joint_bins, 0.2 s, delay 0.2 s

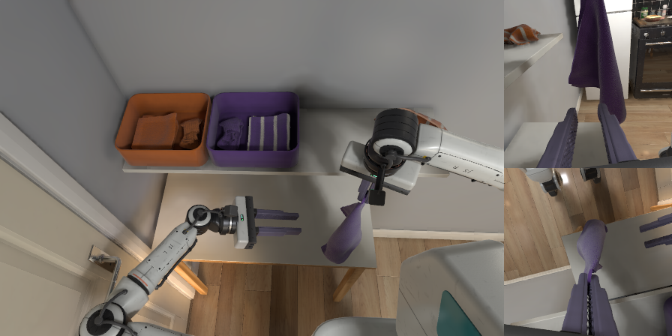R joints 125 3 -86 75 -62 104 -80, 406 32 1227, 8 -3 -100, 40 92 0, 3. L joints 85 83 -100 111 -21 51 -90, 403 183 1054, 13 -93 -35, -99 -15 4, 31. Torso joints 403. Base. Camera 61 202 1923, 51 11 -86, 6 -99 -8

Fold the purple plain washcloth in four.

134 131 120 131 135 120 105 10 126 128 128 132 132 120 125 63 128 128 128 128
